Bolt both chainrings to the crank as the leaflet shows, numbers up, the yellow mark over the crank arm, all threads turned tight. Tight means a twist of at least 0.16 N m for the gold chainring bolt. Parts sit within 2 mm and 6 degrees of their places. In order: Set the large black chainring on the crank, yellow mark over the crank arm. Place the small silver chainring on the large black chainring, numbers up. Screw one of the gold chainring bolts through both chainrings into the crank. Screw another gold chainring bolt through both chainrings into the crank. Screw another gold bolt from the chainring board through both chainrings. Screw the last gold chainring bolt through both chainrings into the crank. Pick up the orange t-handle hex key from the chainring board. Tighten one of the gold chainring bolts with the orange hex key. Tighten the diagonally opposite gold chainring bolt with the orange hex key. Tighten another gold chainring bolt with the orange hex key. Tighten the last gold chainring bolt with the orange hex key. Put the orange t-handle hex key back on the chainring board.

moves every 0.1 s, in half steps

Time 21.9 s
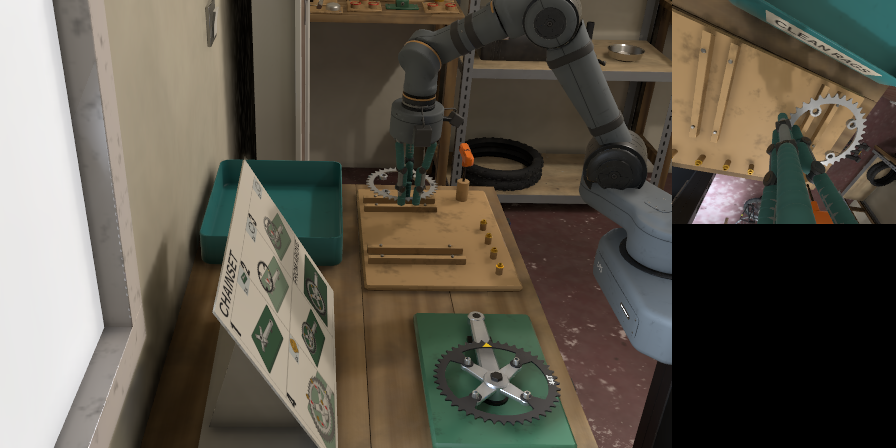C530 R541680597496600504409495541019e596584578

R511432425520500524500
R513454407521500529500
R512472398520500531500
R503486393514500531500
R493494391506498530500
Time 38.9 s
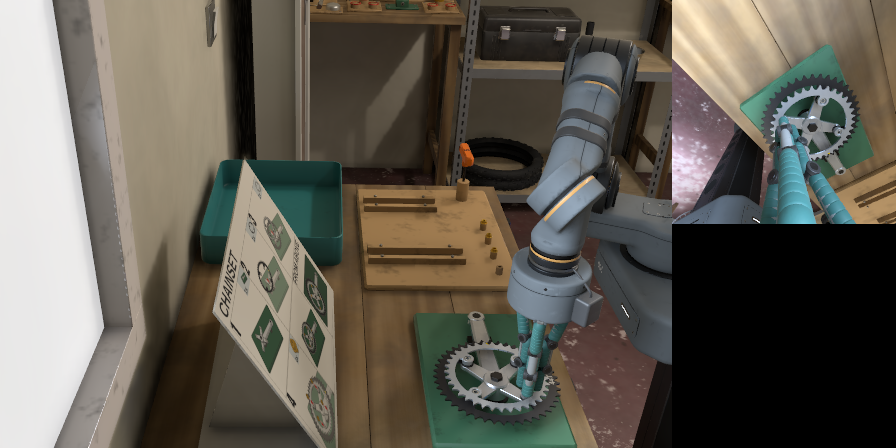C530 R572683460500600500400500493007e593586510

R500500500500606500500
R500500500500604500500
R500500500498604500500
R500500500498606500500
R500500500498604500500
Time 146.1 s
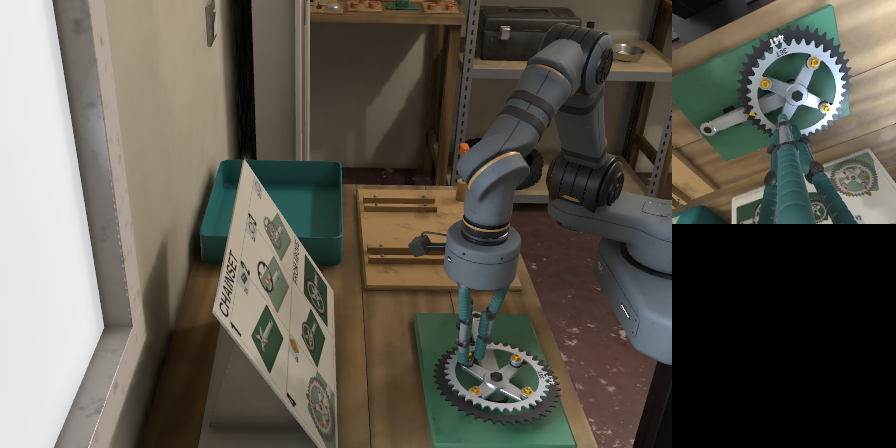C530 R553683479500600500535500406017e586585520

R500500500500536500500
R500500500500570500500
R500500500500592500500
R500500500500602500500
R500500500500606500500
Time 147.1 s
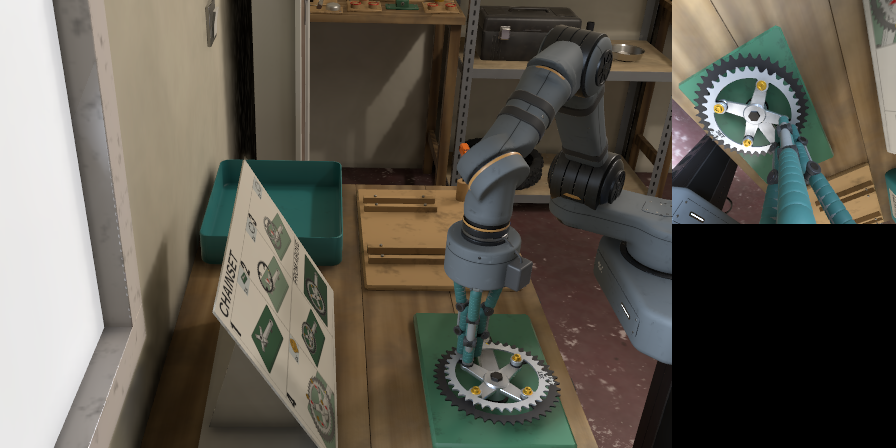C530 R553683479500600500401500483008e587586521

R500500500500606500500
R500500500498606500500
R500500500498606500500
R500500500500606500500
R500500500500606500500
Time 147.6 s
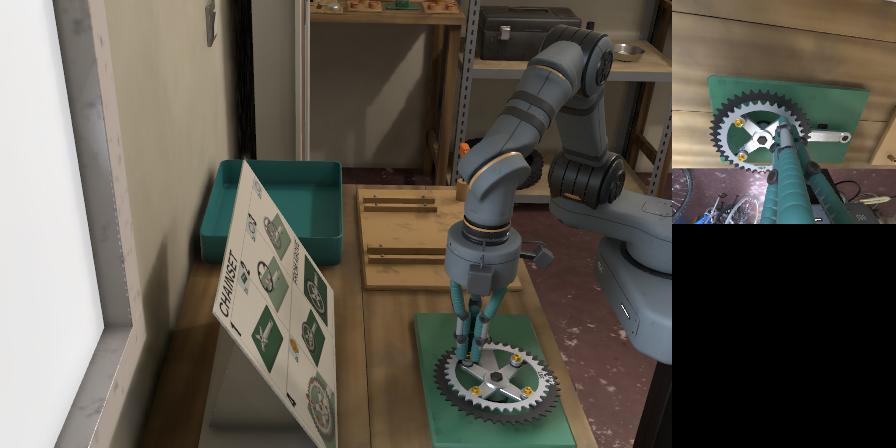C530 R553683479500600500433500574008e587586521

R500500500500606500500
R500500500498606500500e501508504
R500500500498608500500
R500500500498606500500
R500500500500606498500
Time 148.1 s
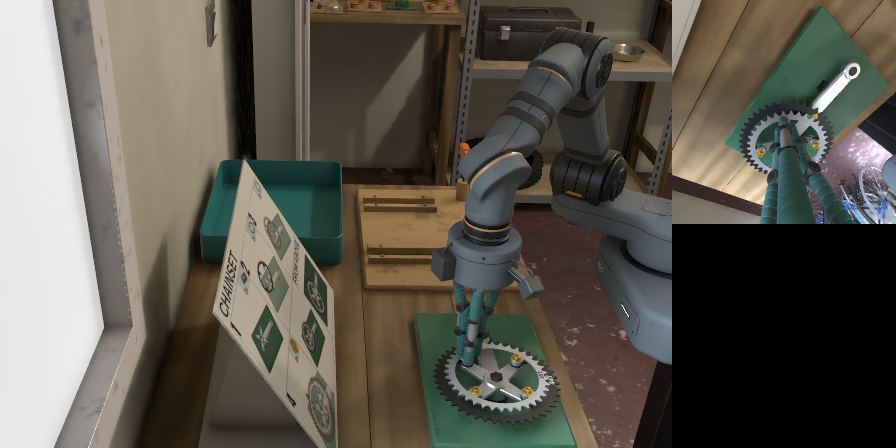C530 R553683479500600500526500596008e587587521

R500500500500606498500
R500500500500606500500
R500500502500606500500
R500500502500606500500
R500500502500608500500
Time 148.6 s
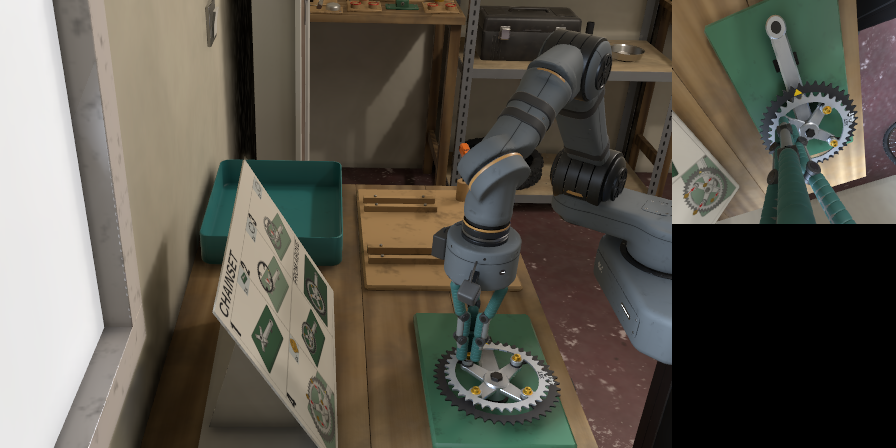C530 R553683479500600500596500529008e587588521

R500500500500606500500
R500500500500606500500e501508504
R500500500500606500500
R500500500500598500500
R500500500500578500510
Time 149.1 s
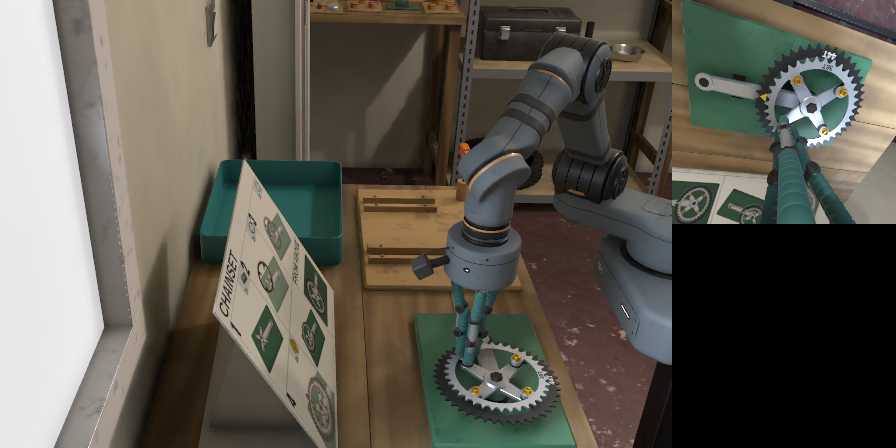C530 R553683479500600501579501439008e587589521

R500500500500514500508
R500500500500448500500
R502500500500410500500
R500500500500398500500
R500500500500394500500
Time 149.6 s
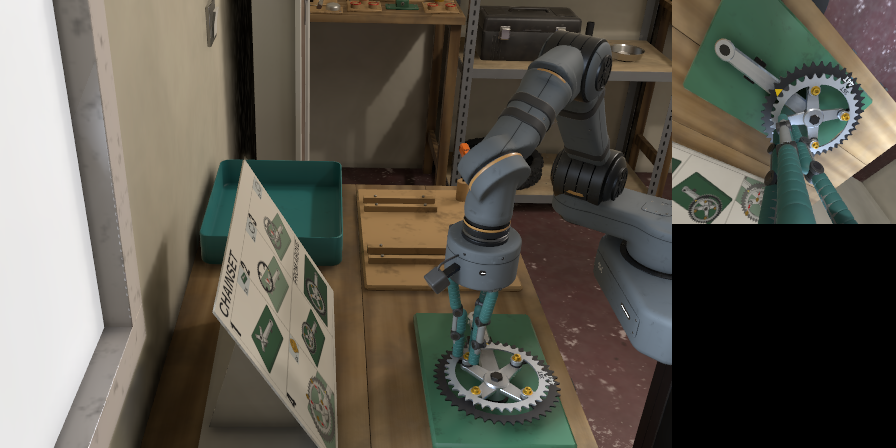C530 R553683479500600500600500494016e587588521

R500500500500394500500
R500500500500394500500
R500500500500394502500
R500500500500392502500
R500500500500394500500e500502502
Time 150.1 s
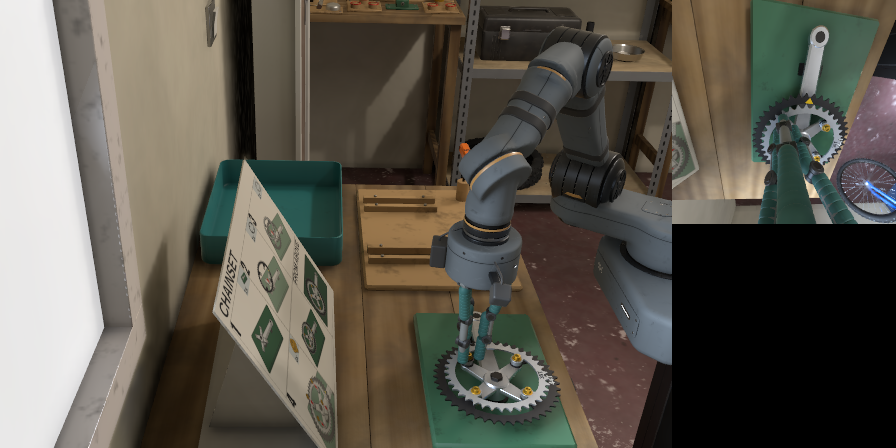C530 R553683479499600500558501582016e587587521

R500500500500394500500
R500500500500394500500
R500500500502394500500
R498500500502394500500
R500500500500392500500
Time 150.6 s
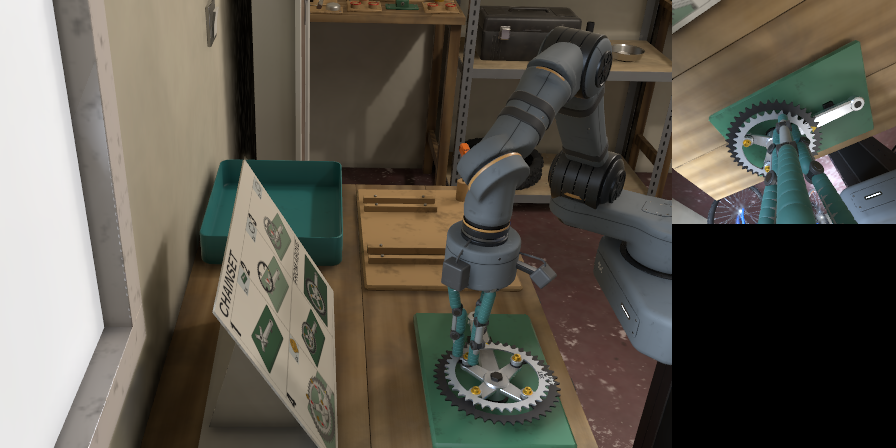C530 R553683479500600500462500593016e587587521

R500500500500394500500
R500500500500394500500
R500500500500394500500
R500500500500394500500
R500500500500394502500
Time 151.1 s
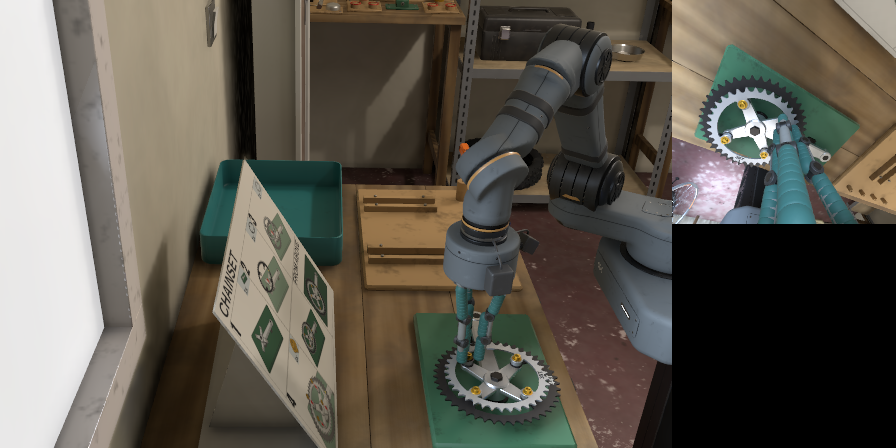C530 R553683479500600500402500518016e586586520

R500500500500394502500
R500500500500392500500e498504500
R500500500502394500500
R500500500502394500500
R500500498500394500500
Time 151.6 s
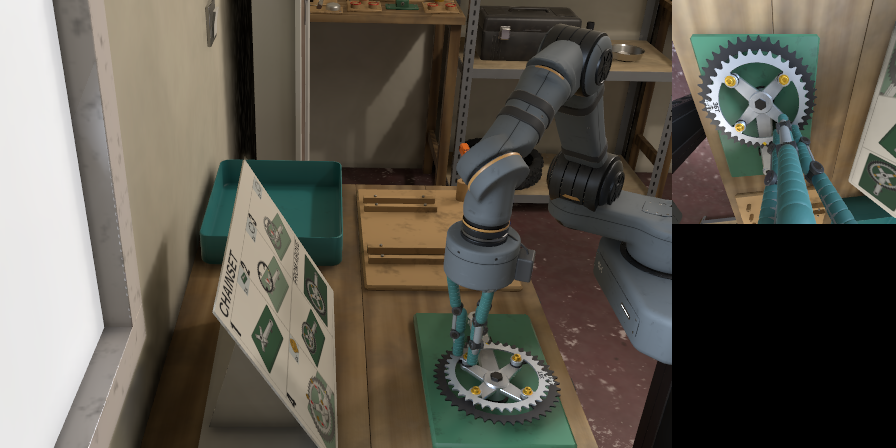C530 R553683479500600501432501426016e586586520

R500500500500394500500
R500500502500394502500
R500500500500394502500
R500500500500402500500
R500500500502416500500
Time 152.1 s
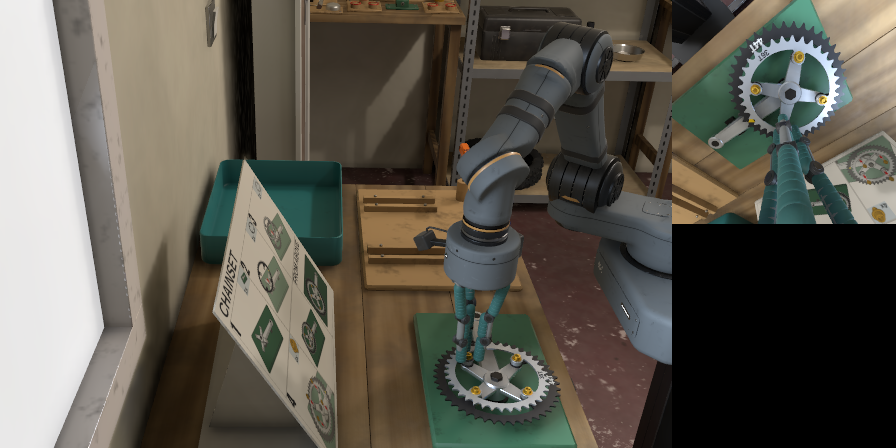C530 R553683479500600500521500402016e586585520

R500500500502450500500
hold
hold
hold
R500500500500536500484
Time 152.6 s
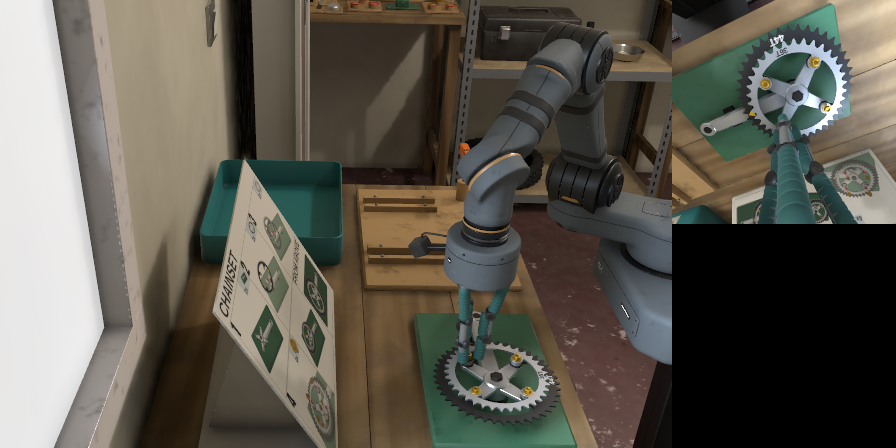C530 R553683479500600501532501405016e586585519

R500500500500572500500e501506504
R500500500498594500500
R500500502498602500500
R500500500500604500500
R500500500500606498500
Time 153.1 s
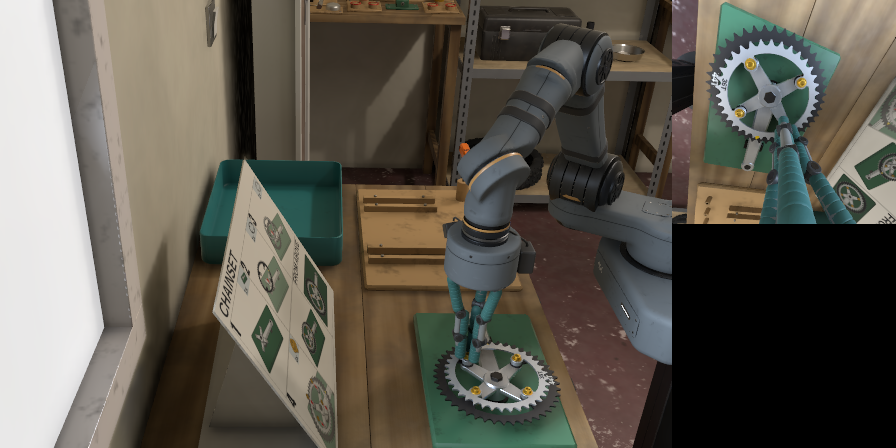C530 R553683479500600501445500417009e587585520

R500500500500606498500
R500500500500608500500
R500500500500608500500
R500500500498606500500
R500500500498606500500e503506507
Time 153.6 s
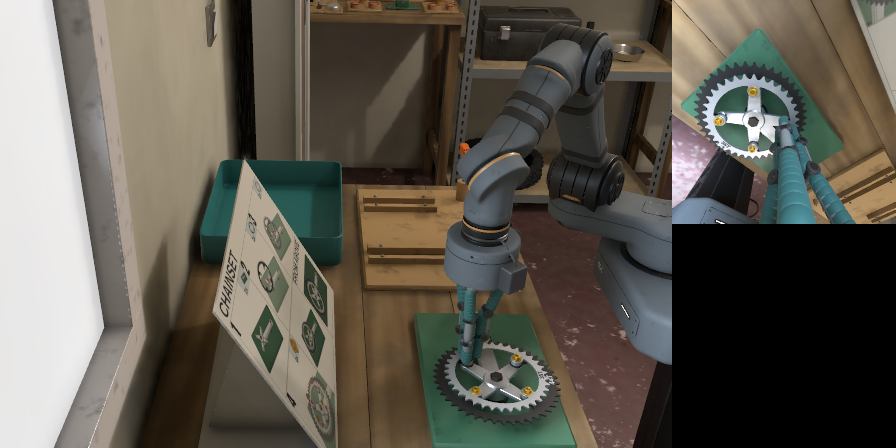C530 R553683479500600500400500502007e586585520

R500500500500606500500
R500500500500606498500
R500500500498606498500
R500500500498606500500
R500500500500606500500
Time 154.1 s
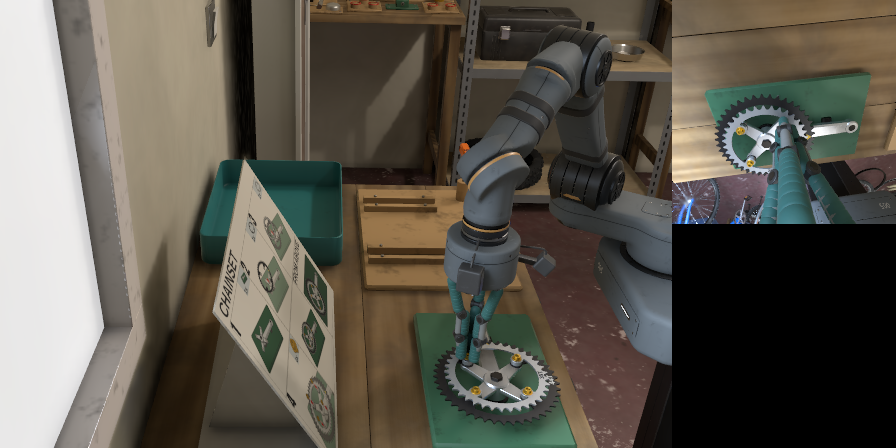C530 R553683479500600500448500586007e587586521

R500500500500606500500
R500500500500606500500
R500500500500606500500e503506505
R500500500500606500500
R500500500498606500500
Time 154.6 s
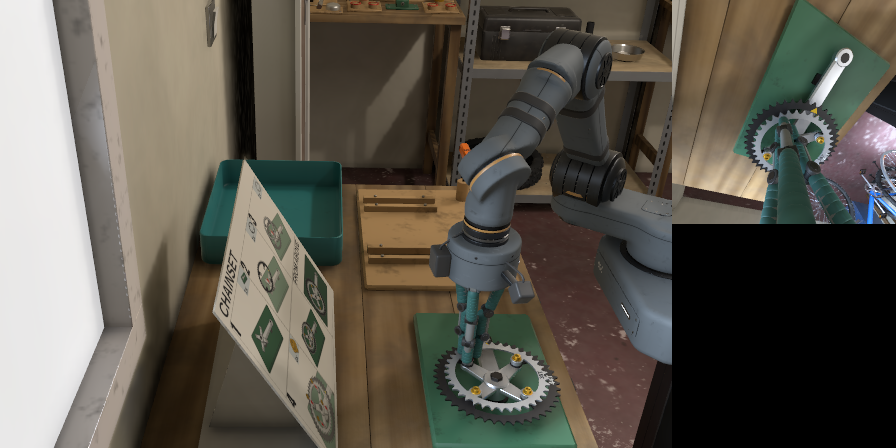C530 R553683479500600500544500590007e587587521

R500500500498606500500
R500500500500606500500
R500500500500608498500
R500500500500606498500
R500500500500606500500
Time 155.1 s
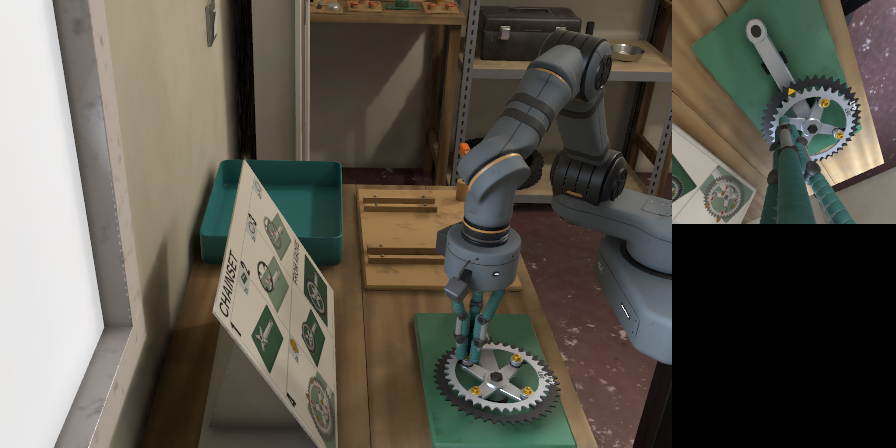C530 R553683479500600500599500511007e587588521

R500500500500606500500e501508504
R500500500500604500500
R500500500500598500500
R500500500500578500510
R500500500500514500509
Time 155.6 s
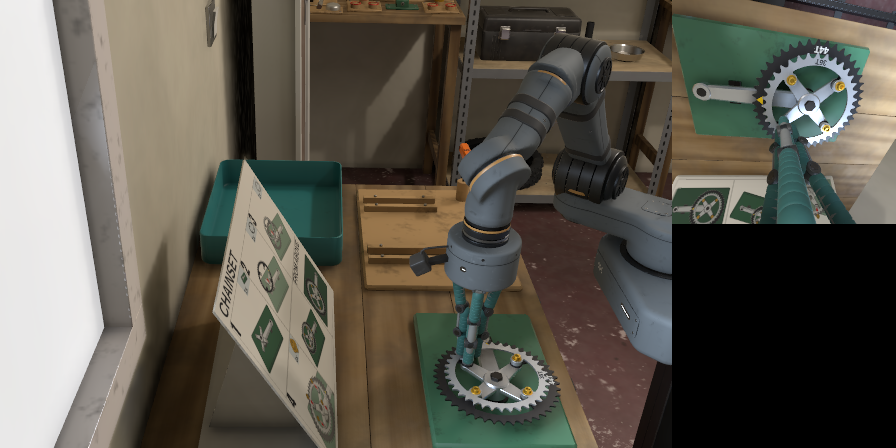C530 R553683479499600501576501435011e587589521

R500500500500448500500
R500500500500412500500
R500500500500398500500
R500500500500394500500
R500500500500394500500
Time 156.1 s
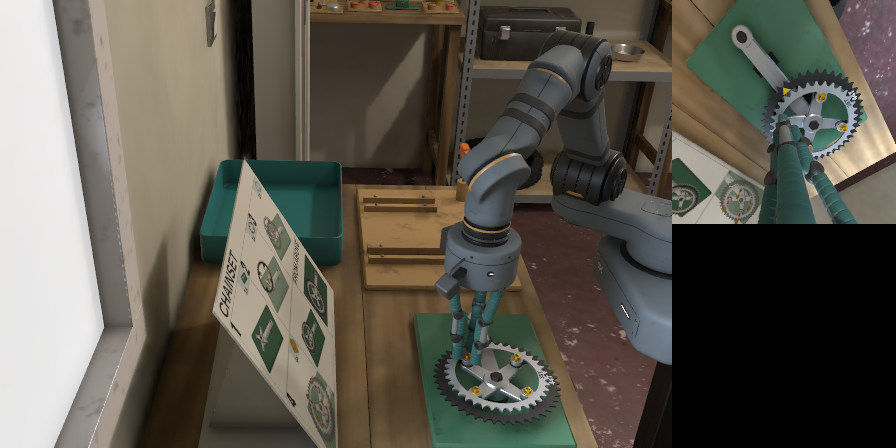C530 R553683479500600500599500515017e587588521

R500500500500394500500
R500500500500394500500
R500500500500394502500
R500500500500394502500e502502502
R500500500500394500500
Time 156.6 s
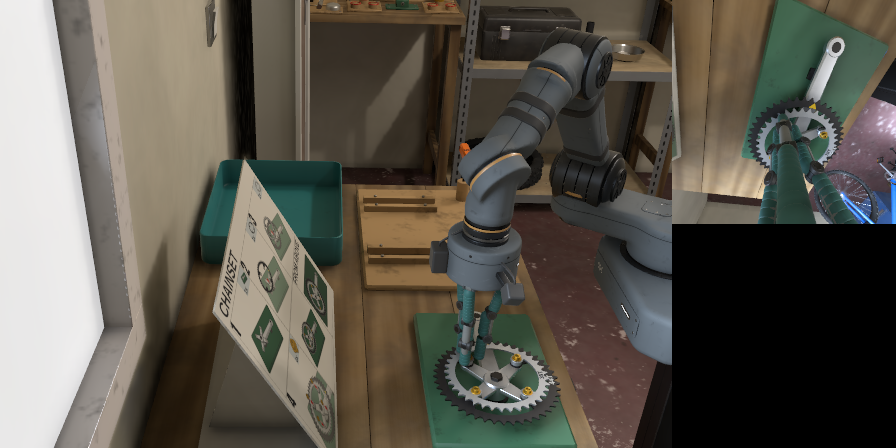C530 R553683479499600500540500592017e587587521

R500500500500394500500
R500500500500394500500
R500500500502394500500
R500500500502394500500
R500500500500394500500
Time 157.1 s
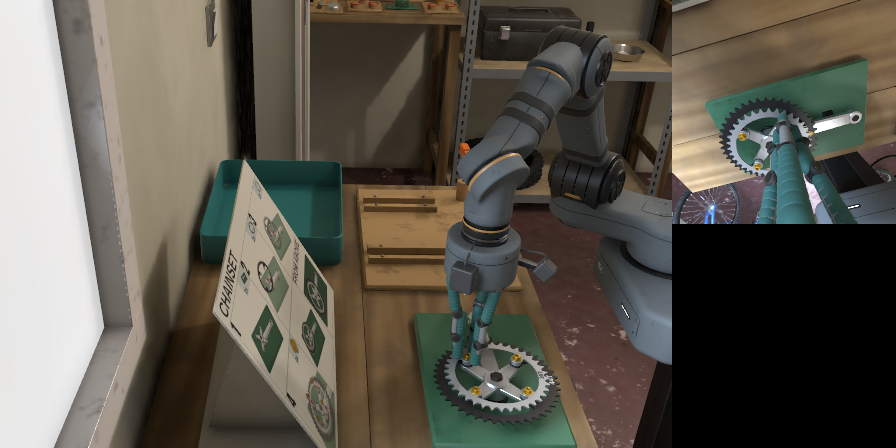C530 R553683479500600500444500583017e587586521

R500500500500394500500
R500500500500394500500
R500500500500394500500
R500500500500394500500
R500500500500394502500
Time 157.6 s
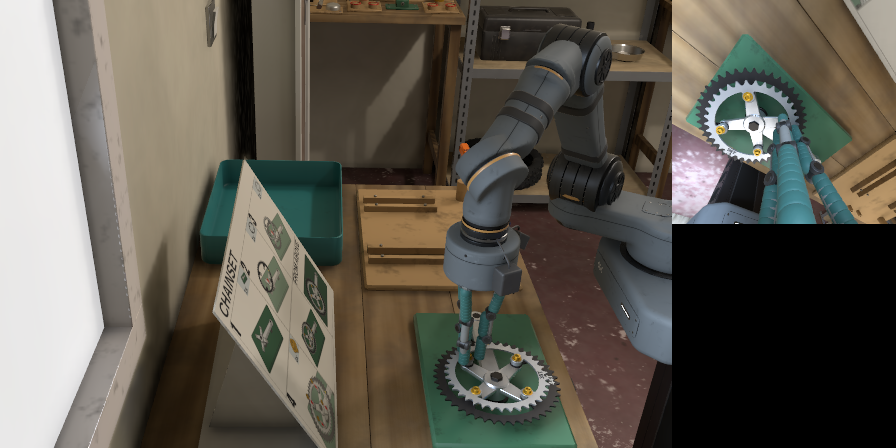C530 R553683479501600500400501498017e586586520

R500500500500394502500
R500500500500394500500e500506502
R500500500502394500500
R500500502502394500500
R500500500500394500500
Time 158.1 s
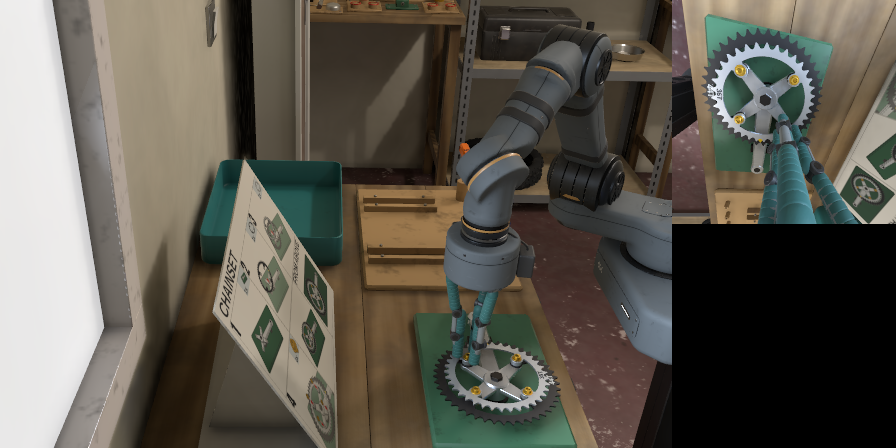C530 R553683479501600501448501414017e586586520

R500500500500394500500
R500500500500396502500
R500500500500402502500
R500500500500416500500
R500500500500450500500
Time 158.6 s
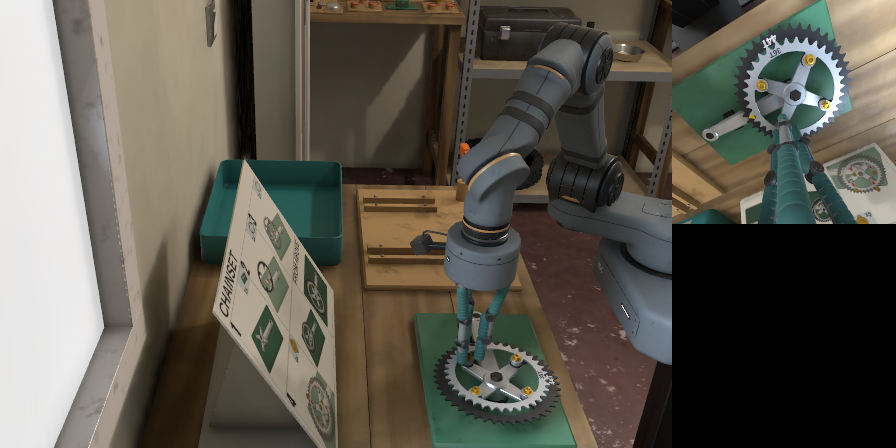C530 R553683479500600500532500405017e586585520

hold
hold
hold
R500500500500536500484
R500500500500572500500
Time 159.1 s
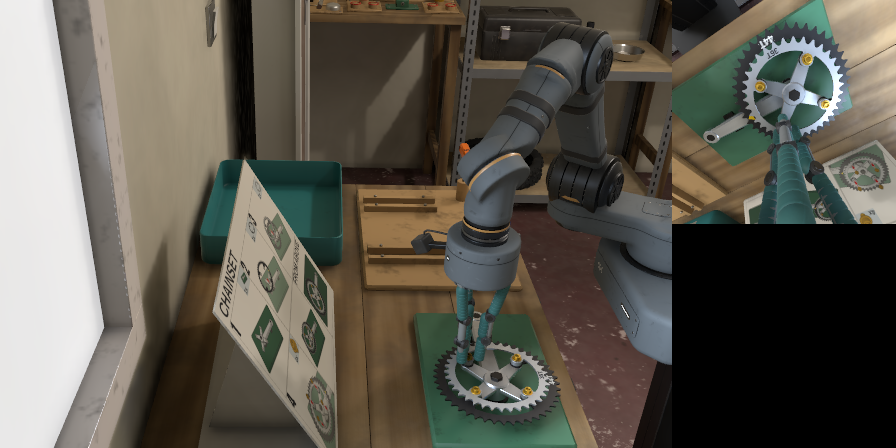C530 R553683479500600500517500401016e587585520

R500500500500592498500
R500500500500602498500
R500500500500606500500e500510502
R500500500500606500500
R500500500500606500500
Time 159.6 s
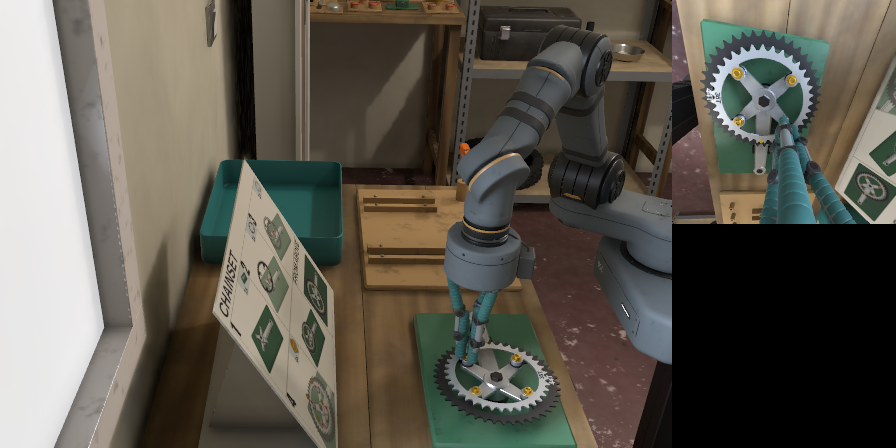C530 R553683479500600500429500430008e586586520

R500500500500602498500
R500500500500576500500
R500500500498550500500
R500500500498538500500
R500500500500536500500
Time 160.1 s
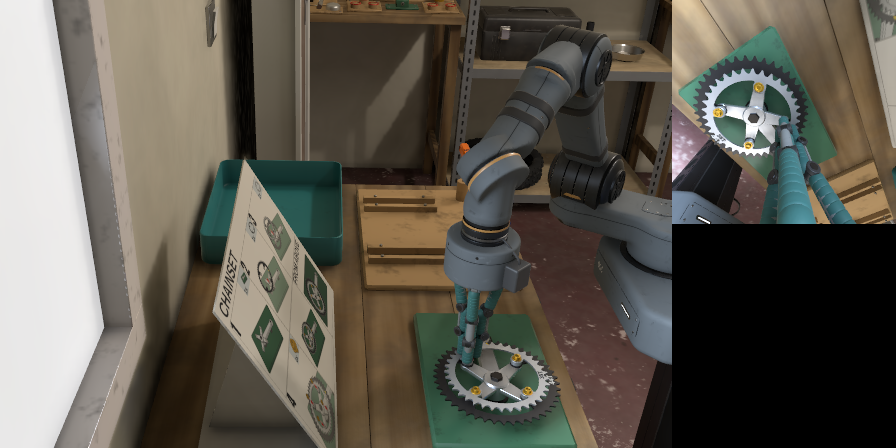C530 R553683479500600500402500482007e587586521

R500500500500534500500
R500500500500538500500
R500500500500564500500
R500500500500592500500
R500500500500604498500
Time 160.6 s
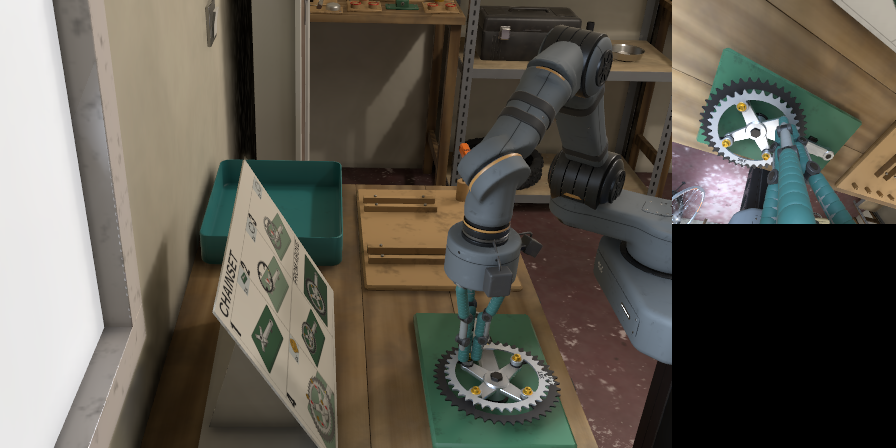C530 R553683479500600500409500542007e587586521

R500500500498606498500
R500500500498606500500
R500500500500606500500
R500500500500606500500
R500500500500606500500e503508505
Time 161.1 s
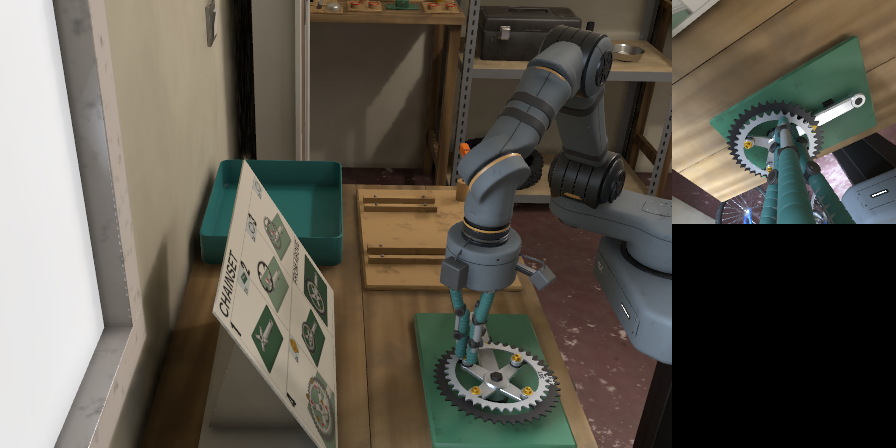C530 R553683479500600500486500599007e587586521

R500500500500606500500
R500500500498606500500
R500500500498606500500
R500500500500606500500
R500500500500606500500
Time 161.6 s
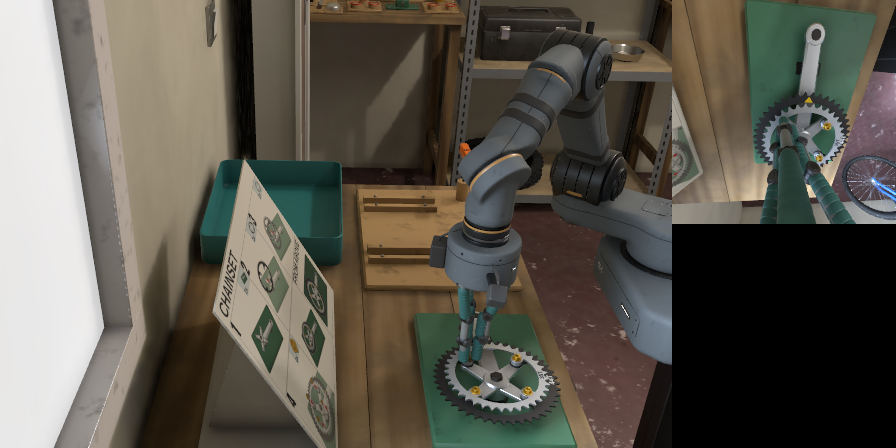C530 R553683479499600500576500565007e587588521

R500500500500606500500
R500500500500606500500
R500500500498606500500
R500500500498606500500
R500500500500606498500
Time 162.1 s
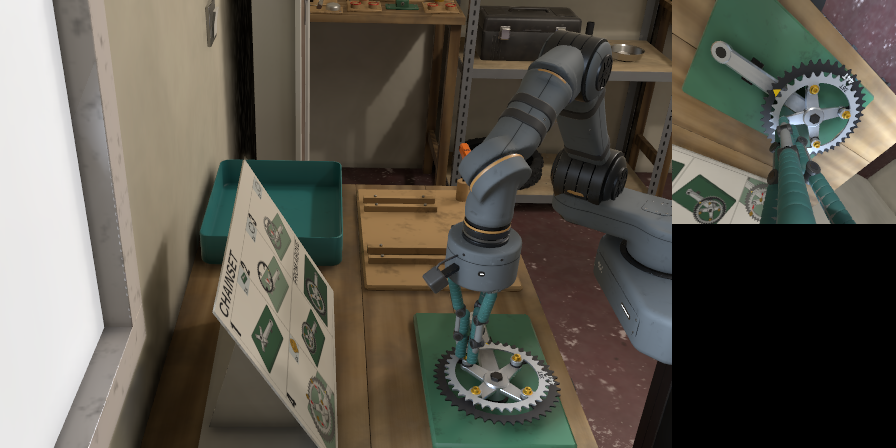C530 R553683479499600500596501471007e587588521

R500500500500598498500e500510502
R500500500500582500500
R500500500500550500500
hold
hold
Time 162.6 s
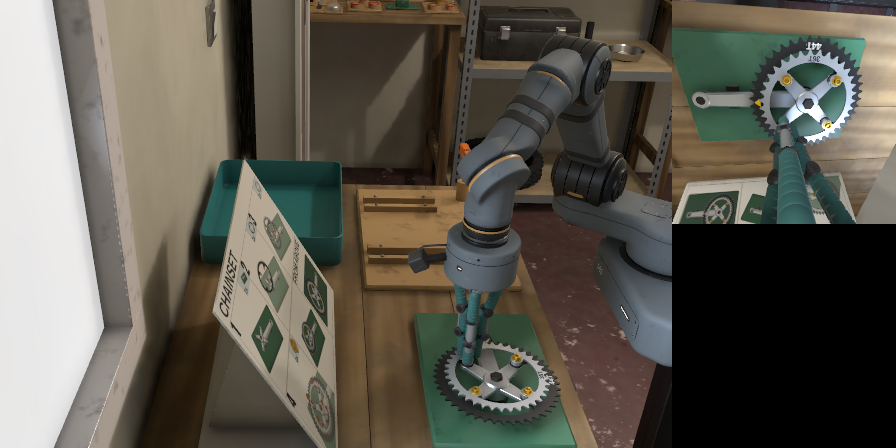C530 R553684479500600501570501428007e587589521

hold
R500500500500500500510
R500500500500500500509
hold
hold
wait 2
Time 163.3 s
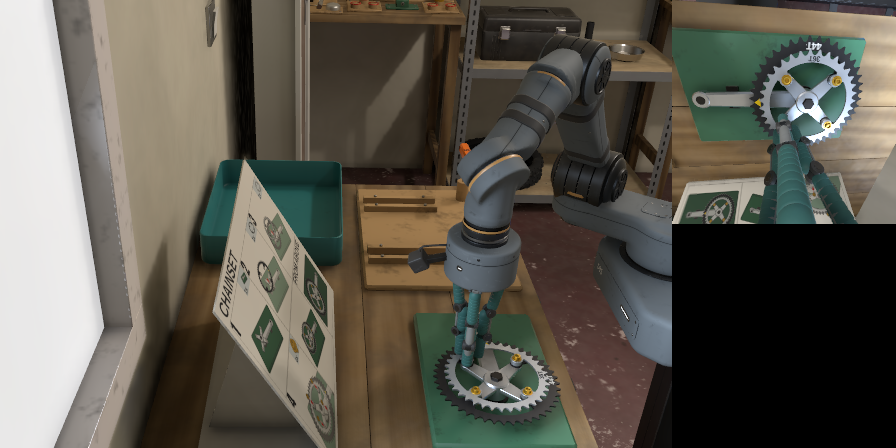C530 R553684479500600501570501428017e587589521

R500492500500500500539
R500474500500498500500
R499448504497490504500
R496422509495478507500
R493408523493466515500
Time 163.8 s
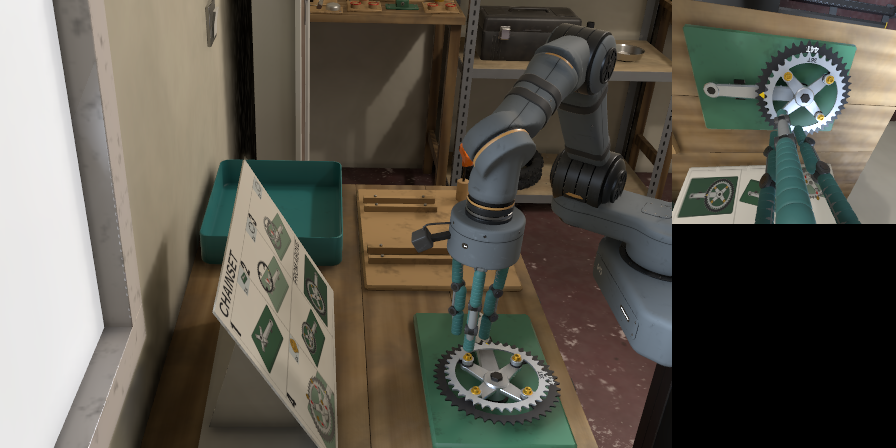C530 R553673480497600498576501434036e590585525

R486406540491456527500
R477418563493450537500
R467434581499448545500
R463454593507448544500
R462472600518450540500
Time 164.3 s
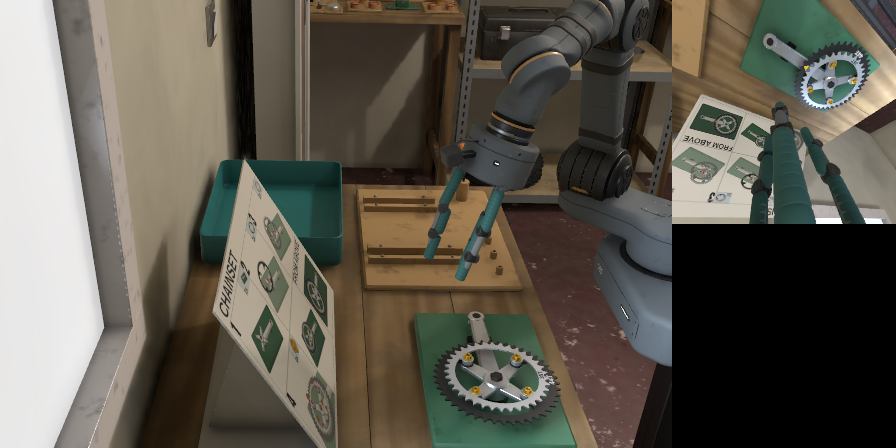C530 R546653498467593487592529475055e609577550

R469486606528452532500
R480492610536456524500
R494496613540458514500
R506500613542458506500
R512502615545460501500e540492524
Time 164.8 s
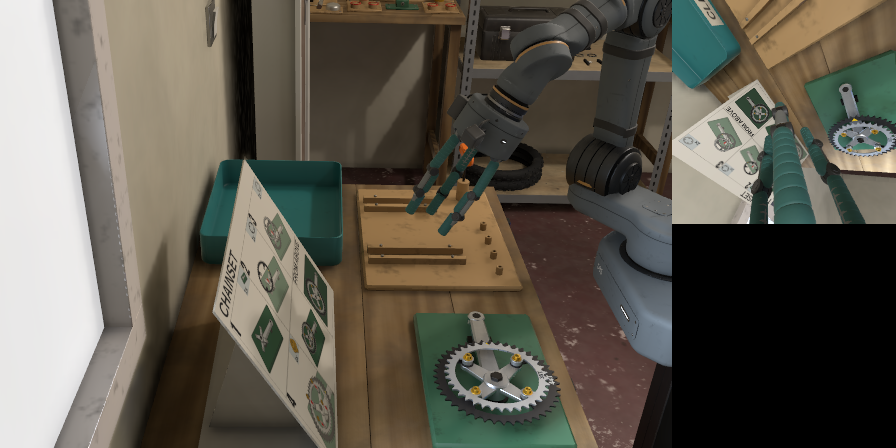C530 R542651528452588497584547527055e623576564

R516500613545460499500
R518500612544460495500
R516502611543458490500
R516502611543458488500
R520500614544458486500
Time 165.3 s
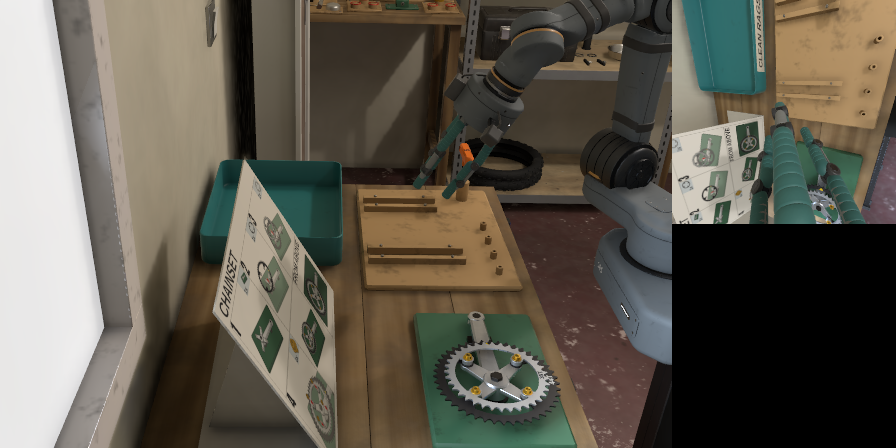C530 R546651558455588514565522572055e633575569

R524498613542458484500
R529500610540458482500
R538500606537456477500
R549500602531454467500
R556500595522452462500
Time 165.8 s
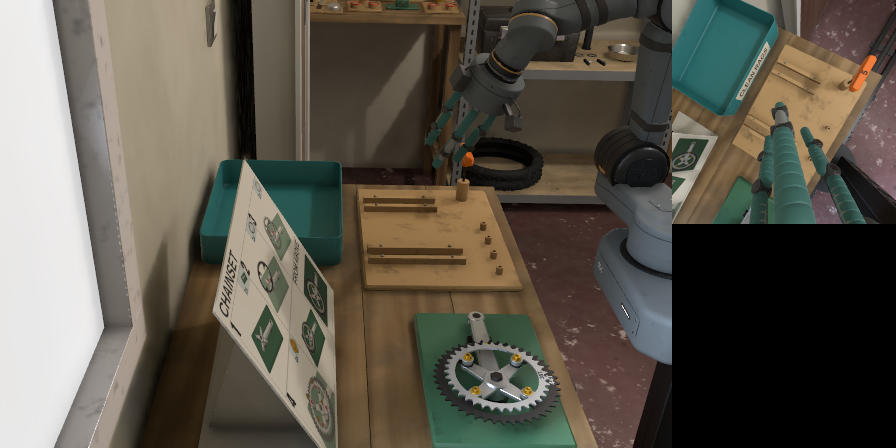C530 R556651588464589527529483594055e640575569

R555502582510452459500
R555504574502452460500
R548506575491452462500
R543508580485452462500
R536512587482452468500
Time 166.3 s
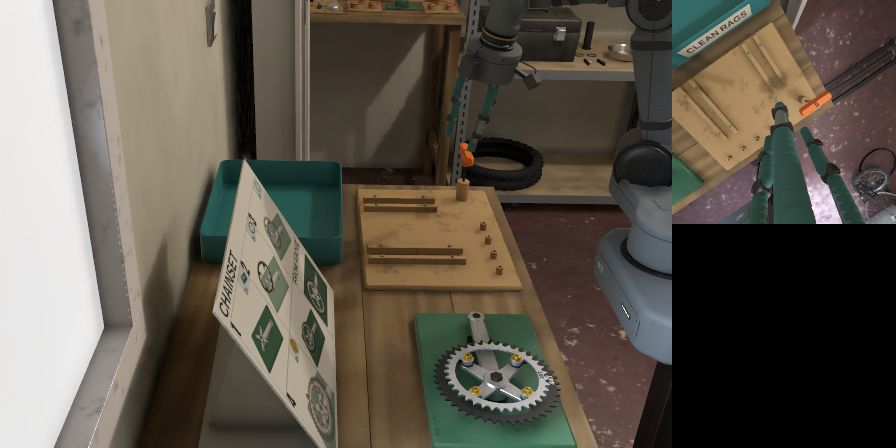C530 R570652609489599513478485596055e631576575

R529516591482454476500
R521520580487464485500
R513522558493476493500
R505518534498486498500
R501516515500492498500
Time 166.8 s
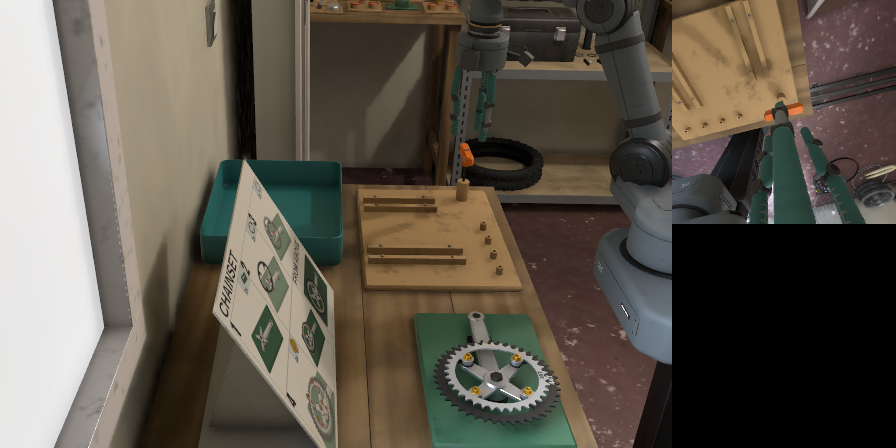C530 R575657627500600499451501587056e620582590

R501512506502494500500
R500508502
R500504500502500500500
R500504500
hold
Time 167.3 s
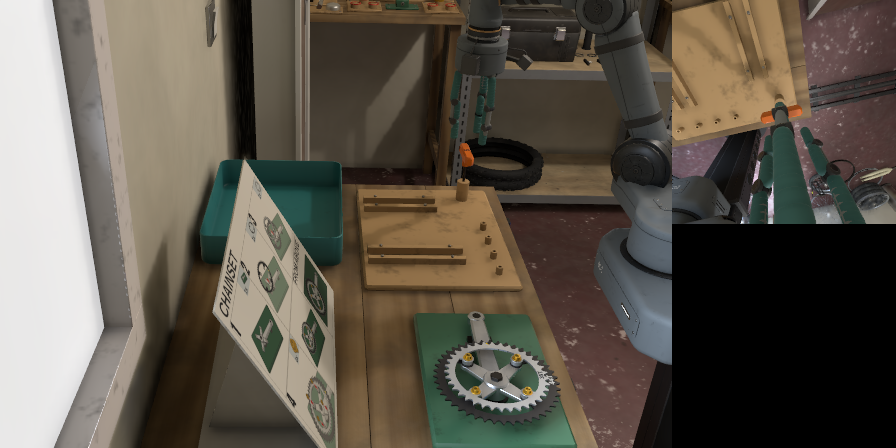C530 R575659628500600500449500586055e620582591

hold
R500502500500500500492
R500514498
R501528496
R500538498
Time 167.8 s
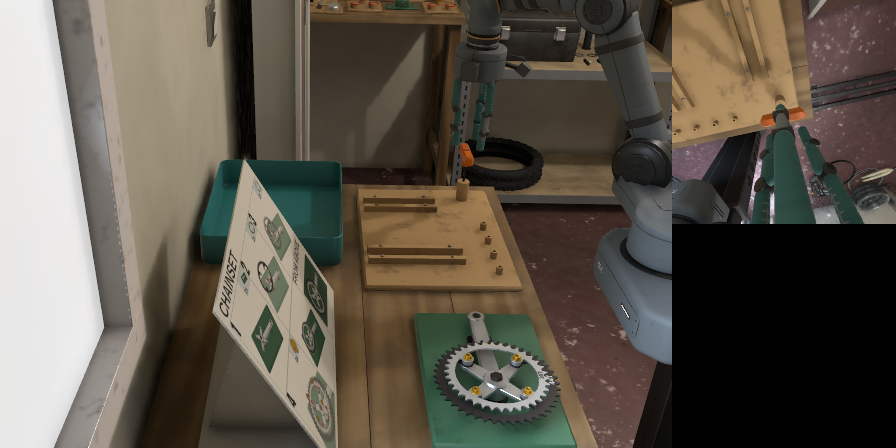C530 R575663627500600500449500586047e620583591

R500542500e503510507
R500540500e500512510
R500530498
R500516498
hold
